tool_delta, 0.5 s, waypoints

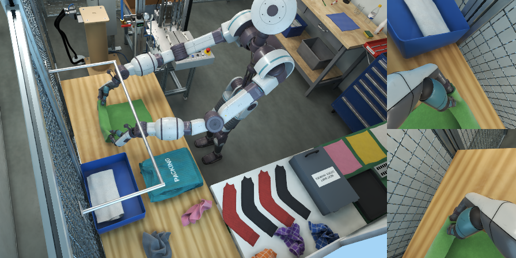R -336 1588 1189, -9 39 -92, -68 65 35, 0, tips 21 50 154, 29 67 155, 3 61 155. L -239 1598 955, -70 40 59, 24 -65 72, 0, tips 19 -47 154, 31 -64 155, 6 -63 154. Base. Camera 1669, 16 82 55, 98 -19 0

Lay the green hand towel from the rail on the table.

R457480479499488516500t505536484i500477490m504489494 L456522483501488484500t506463484i497525488m501510495 B500500500
